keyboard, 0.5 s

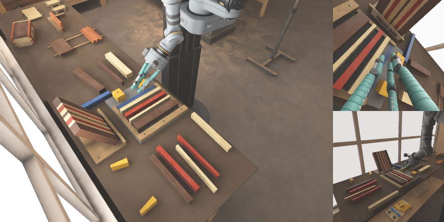R -146 760 753, -60 70 -39, -59 -72 -37, 26. Base. Camera 863, 0 78 62, 100 0 0

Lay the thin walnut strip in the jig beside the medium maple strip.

> a60 w68 e26
